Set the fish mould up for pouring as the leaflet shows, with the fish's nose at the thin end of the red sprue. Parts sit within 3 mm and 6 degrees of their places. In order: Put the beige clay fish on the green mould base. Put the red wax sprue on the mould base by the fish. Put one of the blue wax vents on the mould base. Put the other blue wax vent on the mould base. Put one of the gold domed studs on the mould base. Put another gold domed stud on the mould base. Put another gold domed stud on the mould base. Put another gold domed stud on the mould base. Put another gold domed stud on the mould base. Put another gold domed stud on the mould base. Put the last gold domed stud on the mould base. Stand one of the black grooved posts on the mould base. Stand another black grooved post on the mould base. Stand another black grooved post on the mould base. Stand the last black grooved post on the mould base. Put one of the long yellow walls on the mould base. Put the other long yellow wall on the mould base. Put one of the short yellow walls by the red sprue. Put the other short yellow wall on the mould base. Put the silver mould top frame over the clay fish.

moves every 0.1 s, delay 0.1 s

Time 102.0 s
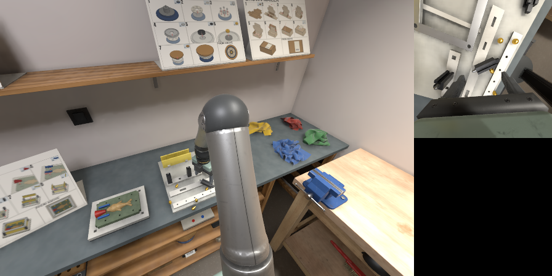C537 R496670386500600500577500436085e509546325

R511503506500496501503
R520505511500493501500
R516504508500495500500
hold
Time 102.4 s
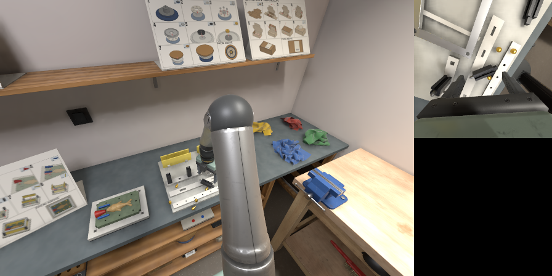C537 R501671389499600500581501442088e512547327

hold
hold
hold
hold
hold
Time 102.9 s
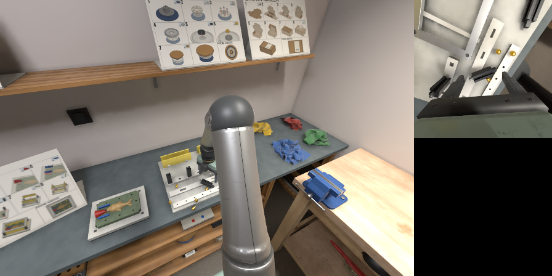C537 R501671389499600500581500442088e512547327

R501505500
R501511500
R502516500
R502518500
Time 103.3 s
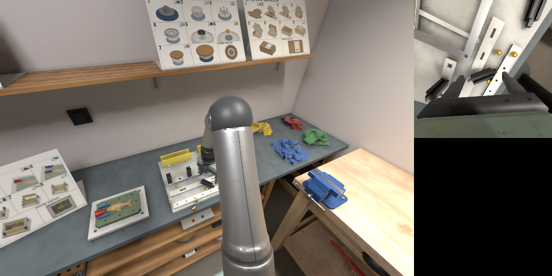C537 R502675389500600500581500442088e512548328

R501517499
R500514500
R500509500
R500505500
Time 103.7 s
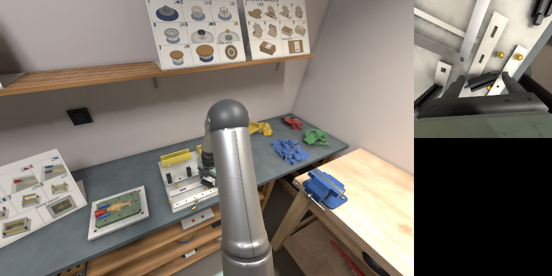C537 R502682389500600500581500442088e512553333

R500502500
hold
R500500500500500500497
hold
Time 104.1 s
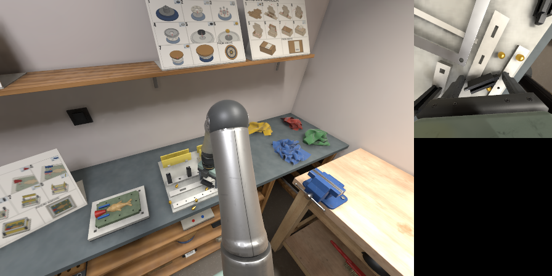C537 R502683389500600500581500442088e511553333

R500500500500500500497
hold
R500500500500500500497
hold
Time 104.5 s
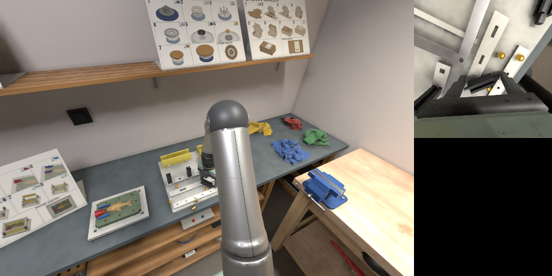C537 R502683389500600500581500442079e511553333

R500500500500500500497
hold
R500500500500500500497
hold
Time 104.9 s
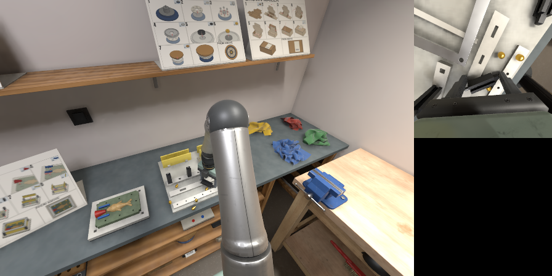C537 R502682389500600500581501442074e511553333

R500501500500500500497
hold
R500501499500500500497
hold
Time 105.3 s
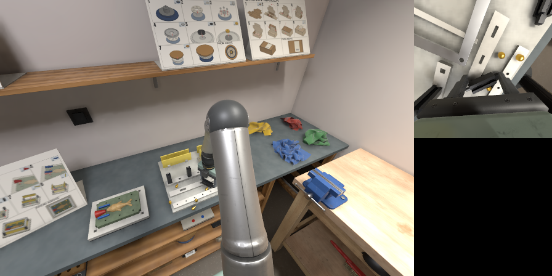C537 R502682389500600500581501442069e511553333

R500501499499500500497
hold
R501502499500500500497
hold
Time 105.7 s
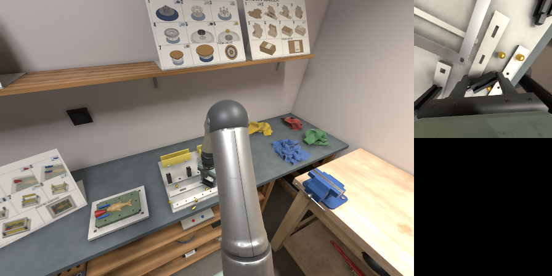C537 R502682389500600500581500442066e511553333

R501502499500500500497
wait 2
R501500500
R501499502499500499500
R501498504499500497500
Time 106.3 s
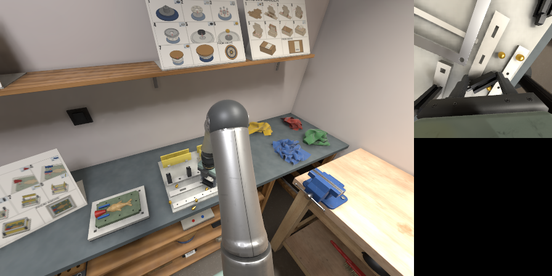C537 R502682389500600500581500442066e511553333

R500497507499500496500
R500498508498500495500e494505504
R501499510498500495500e494507506
R501501509499500496500
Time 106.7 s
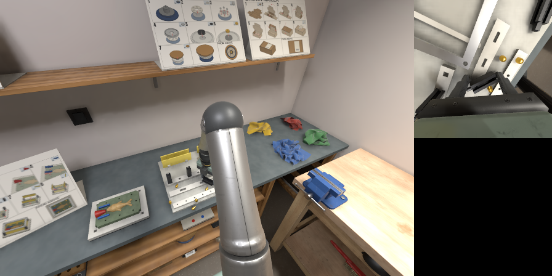C537 R502681393507600497581492442066e508555335

R501502507499500496500
R501503505
R500504503
R500504501500500500500
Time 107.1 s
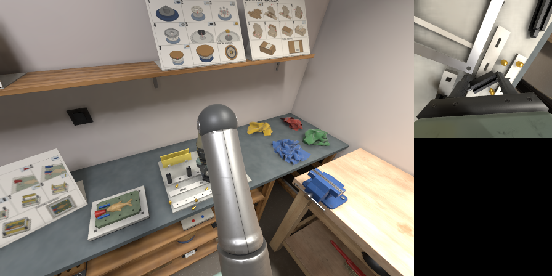C537 R503681395511599495581488442066e506557336

hold
hold
R500504501501500501512
hold
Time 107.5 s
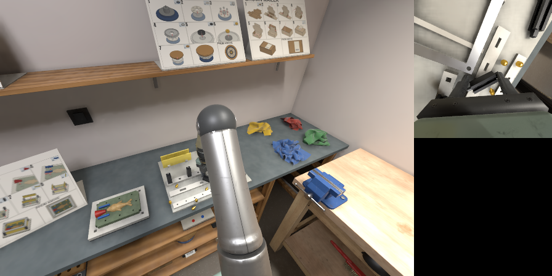C537 R503681395512599495580487442066e505557337

R500503501
hold
R500499500
R500495500
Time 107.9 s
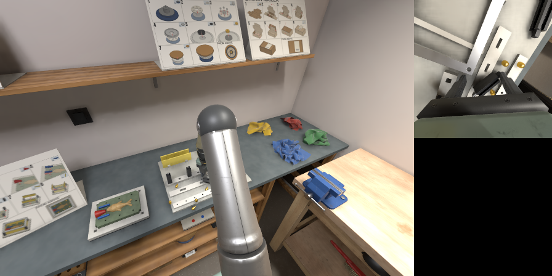C537 R503682395511599496581488442078e506557337

R500489500
R500483500
R500482500
R500489500
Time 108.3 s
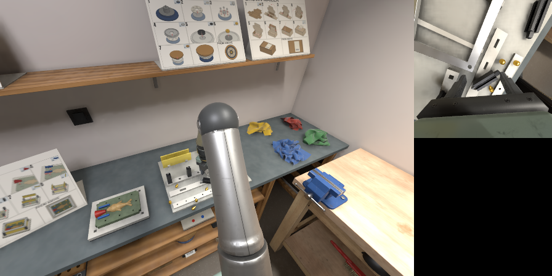C537 R503675395511599496581488442078e506554333

R500496500
hold
hold
R499500497500493501500
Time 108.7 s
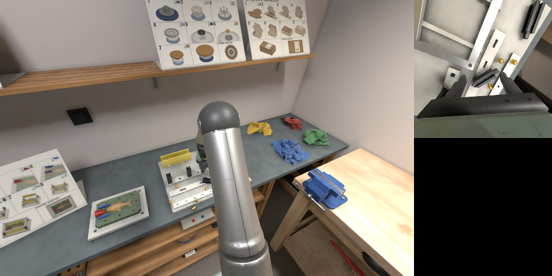C537 R503674395511599496581488442078e506553333

R498499494500485502497
R497497489500477503500
R495498485500470504497
R495499483500465504500
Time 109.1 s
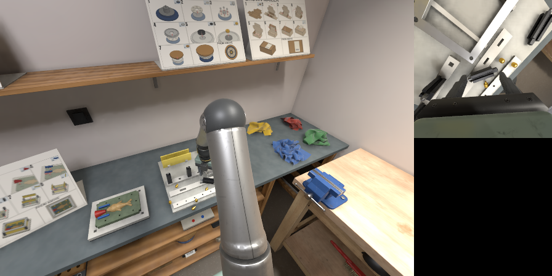C537 R502674391508600498594492466072e509551331

R495500483500463505497
R495503483499466505500
R496505485498471503497
R496507490499479502500
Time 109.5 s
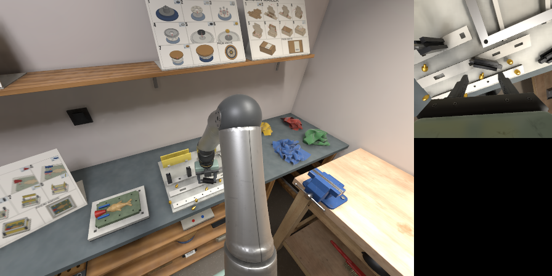C537 R499675383501600500597499524066e518547328

R498507494499488502497
R500504497499495501500
R500501500500499500497
R499500500
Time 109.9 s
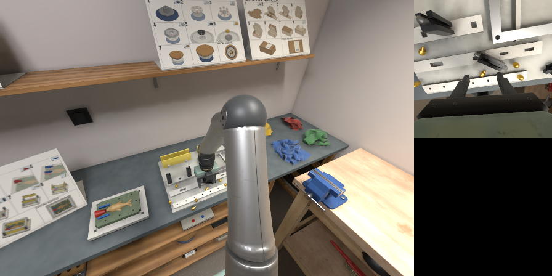C537 R499677381500600500594500535060e519548328

R500500500500500500497
hold
R500500500500500500497
hold
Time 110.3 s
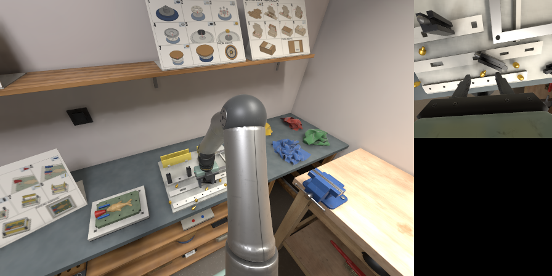C537 R499677381500600500594500535054e519548328

R500500500500500500497
R500505500
R500511500500500500497
R500516500
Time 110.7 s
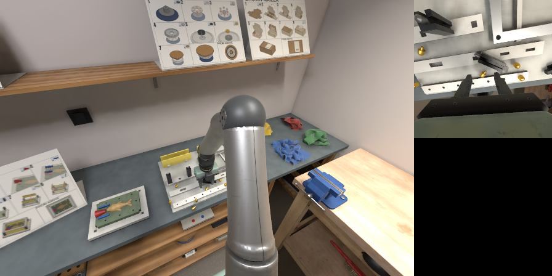C537 R499678381500600500594500535048e519548329

R500517499500500500497
R500514500
R500509500500500500497
R500505500
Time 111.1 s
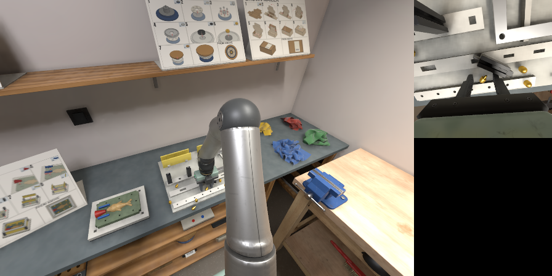C537 R499685381500600499594500535042e518552333

R500502500501500500497
hold
R499500500500500500497
R500500500
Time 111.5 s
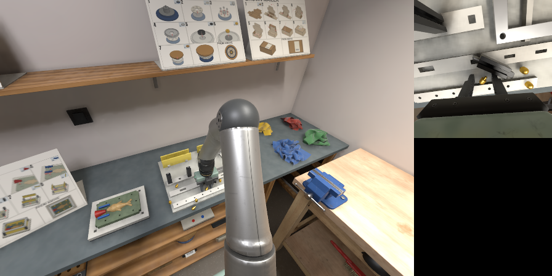C537 R499686381500600500594500535036e518552334

R500500500500500500497
hold
R500500500500500500497
hold
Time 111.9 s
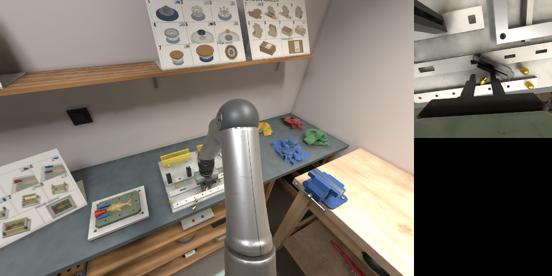C537 R499686381500600500594500535030e518552334

R500500500500500500497
hold
R500500500500500500497
hold
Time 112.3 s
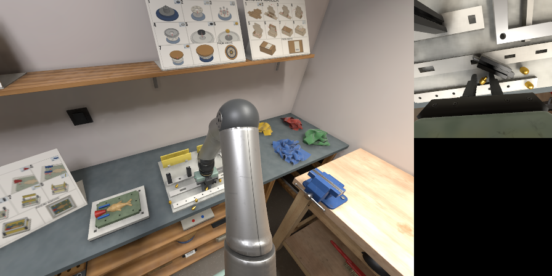C537 R499686381500600500594500535024e518552334

R500500500500500500497
hold
R500500500500500500497
hold
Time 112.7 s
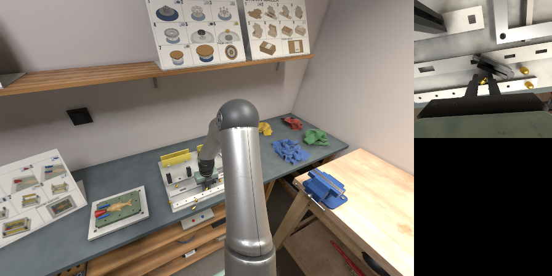C537 R499686381500600500594500535018e518552334

R500500500500500500497
hold
R500500500500500500497
hold
R500499500500500500497
hold
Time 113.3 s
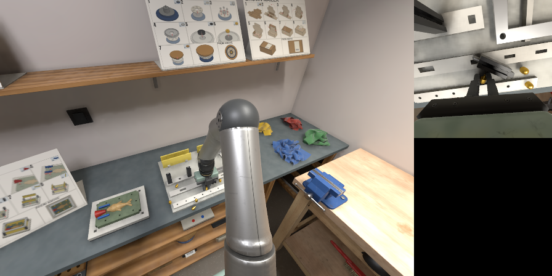C537 R499686381500600500594500535015e518552333

R500500500
hold
hold
R500494500
R499487500
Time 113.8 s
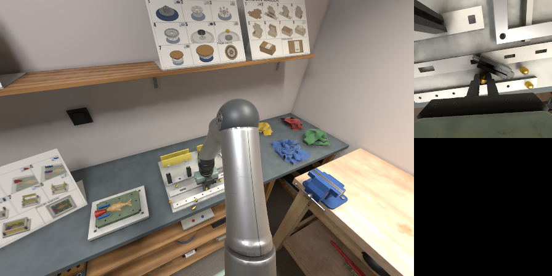C537 R499685381500600500594500535015e518552333

R493479502500502500500
R485473506500504500500
R471471512500507500500
R459473516499510500500
